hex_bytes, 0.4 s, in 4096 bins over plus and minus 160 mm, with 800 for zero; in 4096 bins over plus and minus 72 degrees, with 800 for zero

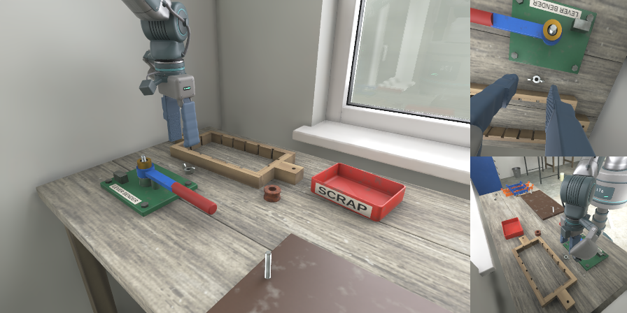R -148 240 651, -3 100 3, -68 -4 73, 53. Camera 333, -1 42 91, 100 3 0

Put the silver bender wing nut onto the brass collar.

7E97FA8188277FF795683
